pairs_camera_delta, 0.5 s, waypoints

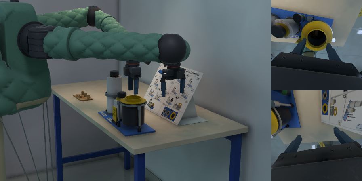R 185 11 2089, 0 97 24, 82 -14 56, 110. L -13 -3 2054, 0 97 25, 33 23 -91, 69. Base. Camera 697, 0 -97 -24

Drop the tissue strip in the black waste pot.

R: position x=+0 y=+0 z=+0 rotation rx=-0.1 ry=+0.0 rz=-0.1 | L: position x=+0 y=-83 z=-21 rotation rx=+0.0 ry=+0.0 rz=+0.1 grip=+40 | base forward=+0 left=+0 turn_left=+0.0
